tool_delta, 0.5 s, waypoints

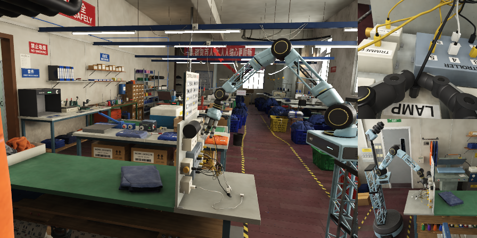R 211 359 1756, -30 95 5, -15 0 -99, 1, tips 0 -16 175, 30 107 170, 0 9 177, -30 108 169. Base. Camera 702, 0 15 99, 100 -3 0

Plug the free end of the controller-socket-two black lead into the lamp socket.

R494502500500499499516t500494501i500517487m500510502r500517488 B500500500
